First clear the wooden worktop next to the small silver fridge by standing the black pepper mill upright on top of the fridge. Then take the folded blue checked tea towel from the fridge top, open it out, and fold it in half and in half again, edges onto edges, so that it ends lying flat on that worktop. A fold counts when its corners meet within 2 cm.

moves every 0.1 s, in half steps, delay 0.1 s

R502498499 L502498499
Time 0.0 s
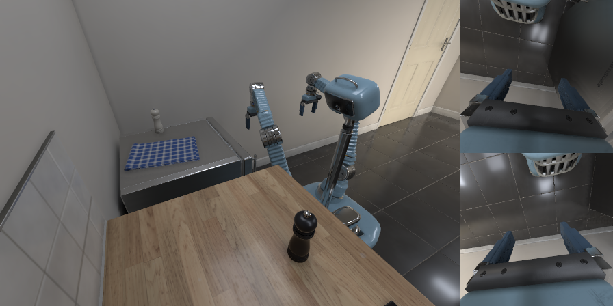C533 R628641583500600500409500458094e675621531 L536642541500600500409500458094e547620471

R502492499 L502492499
R501480497e498484501 L501480497e501484502
R499464498e498466501 L499462498e500466500
R499448498e498452501 L501448497e499452503
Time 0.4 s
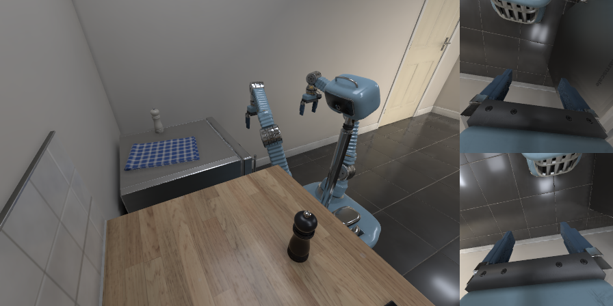C533 R628639583500600500409500458094e675621532 L536640541500600500409500458094e547620472

R502440499e496452505 L502440499e500452507
R502442499e496454505 L502442499e501454506
R502446499e498454504 L500446500e500454504
R499452498e500454500 L499452498e500454500
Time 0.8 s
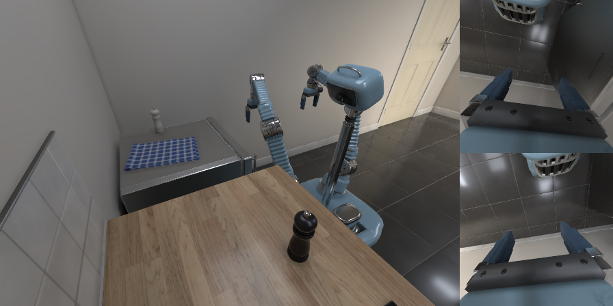C533 R628629583500600500409500458094e674612532 L536629541500600500409500458094e548611472

R501450497e498454501 L501452497e500454500
R501452497e500454500 L501452497e500454500
R501462497e505454497 L502462499e500454496
R500478500e507464496 L500478500e499466494
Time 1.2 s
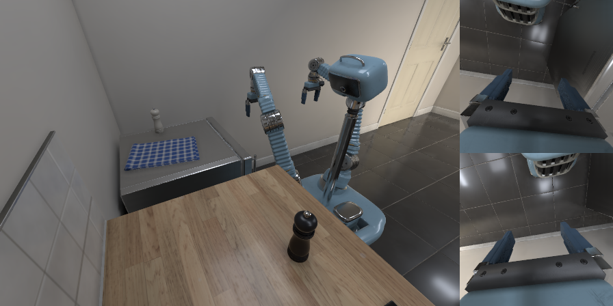C533 R628619583500600500409500458094e674601532 L536619541500600500409500458094e548599472

hold
hold
hold
R501496497
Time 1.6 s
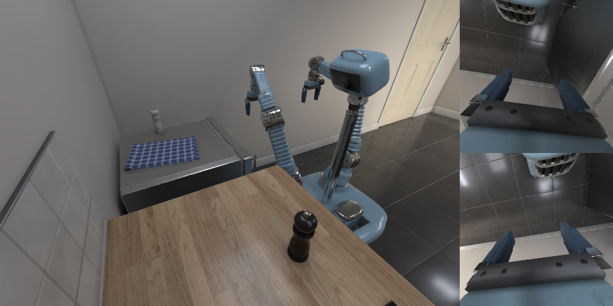C533 R628619583500600500409500458094e675598531 L536619541500600500409500458094e547597471

hold
L494496494501498502500
L475496489500494504500
L449496479499490510500
L419498468500484516500
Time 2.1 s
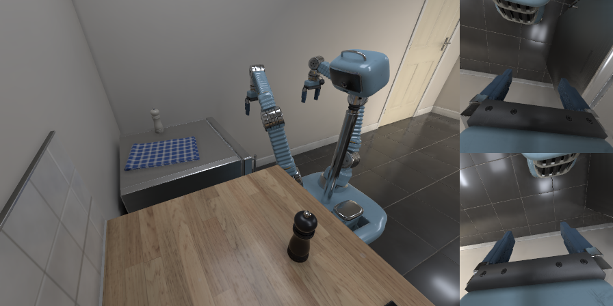C533 R628619583500600500409500458094e675598531 L533619540498600500410499456094e547597470

L397498458500478521500
L385498453500474523500
L381498454500474523500
L378498453500474523500
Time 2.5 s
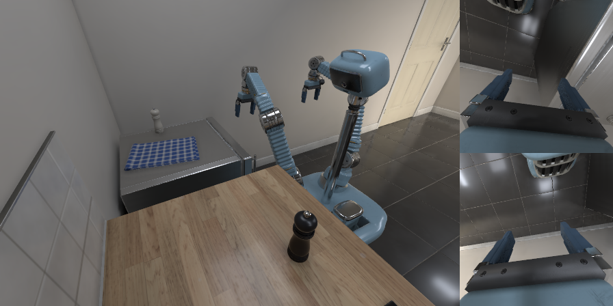C533 R628619583500600500409500458094e675598531 L516619533487599499417489445094e545597467

L377496451500474523500
L380496452498474524500
L380496452499474526500
L380496452499474526500
